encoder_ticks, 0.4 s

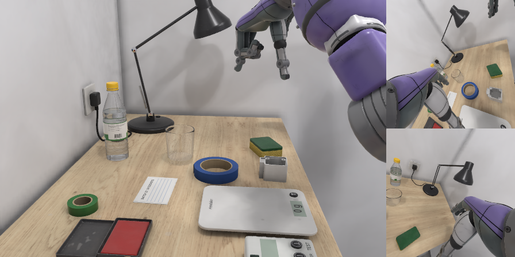R joints 143 8 -79 94 -100 100 -95, 463 90 330, 0 0 -100, 100 0 0, 96, tips 15 -12 123, 21 106 124, 4 106 125, -13 107 122. L joints -29 74 103 126 97 -98 21, 312 412 290, 0 0 -100, -100 0 0, 71, tips 15 12 123, 15 -105 124, 6 -43 76, -10 -40 68. Torso joints 428. Camera -146 946 399, 74 -60 -31, -63 -78 0
3672,2134,1149,3121,912,3188,965,96,15,-12,123,21,106,124,4,106,125,-13,107,122,1721,2890,3216,3482,3150,930,2282,71,15,12,123,15,-105,124,6,-43,76,-10,-40,68,428

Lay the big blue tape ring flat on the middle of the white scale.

3672,2134,1149,3121,912,3188,965,96,15,-12,123,21,106,124,4,106,125,-13,107,122,1690,2854,3088,3502,3100,1085,2208,46,15,-6,124,15,-83,125,6,-43,74,-10,-40,66,428
